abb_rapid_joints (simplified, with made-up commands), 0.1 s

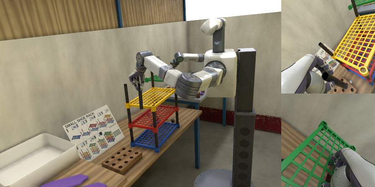R joints -5 82 10 119 59 -72 46, 481 -449 352, 0 0 -100, 96 -28 0, 32, tips 15 14 124, 15 77 125, 6 45 62, -10 43 56, -22 42 51. L joints 103 75 -81 112 101 -71 0, 493 296 487, 1 0 -100, -78 63 -1, 13, tips 15 -32 124, 24 -60 125, 6 -60 125, -10 -42 56, -22 -42 51. Torso joints 708. Base. Camera 50 1474 848, 33 -89 -30, -94 -32 -10
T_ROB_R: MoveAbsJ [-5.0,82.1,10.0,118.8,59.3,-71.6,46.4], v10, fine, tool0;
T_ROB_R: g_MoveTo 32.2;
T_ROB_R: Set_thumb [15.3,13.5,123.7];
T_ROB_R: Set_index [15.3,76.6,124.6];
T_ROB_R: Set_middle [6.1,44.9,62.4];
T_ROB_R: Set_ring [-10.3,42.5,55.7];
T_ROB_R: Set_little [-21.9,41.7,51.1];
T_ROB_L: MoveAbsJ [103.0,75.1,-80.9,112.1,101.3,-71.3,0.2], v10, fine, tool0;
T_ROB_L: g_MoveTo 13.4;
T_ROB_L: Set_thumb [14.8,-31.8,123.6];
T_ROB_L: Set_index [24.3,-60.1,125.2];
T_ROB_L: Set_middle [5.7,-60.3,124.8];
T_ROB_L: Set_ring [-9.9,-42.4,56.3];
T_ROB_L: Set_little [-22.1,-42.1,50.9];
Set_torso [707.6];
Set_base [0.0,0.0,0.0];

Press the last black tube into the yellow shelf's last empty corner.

T_ROB_R: MoveAbsJ [-4.9,82.2,10.3,118.9,59.6,-71.9,46.4], v20, fine, tool0;
T_ROB_R: g_MoveTo 17.2;
T_ROB_R: Set_thumb [15.9,30.5,121.8];
T_ROB_R: Set_index [16.6,61.4,122.6];
T_ROB_R: Set_middle [6.1,45.0,62.4];
T_ROB_R: Set_ring [-10.6,42.1,56.0];
T_ROB_R: Set_little [-21.4,41.2,52.1];
T_ROB_L: MoveAbsJ [104.4,72.5,-80.0,115.7,107.0,-72.0,-3.3], v300, fine, tool0;
T_ROB_L: g_MoveTo 0.0;
T_ROB_L: Set_thumb [16.8,-45.8,119.1];
T_ROB_L: Set_index [22.1,-50.8,121.9];
T_ROB_L: Set_middle [5.7,-53.8,121.8];
T_ROB_L: Set_ring [-9.9,-43.0,55.7];
T_ROB_L: Set_little [-21.8,-42.1,50.8];
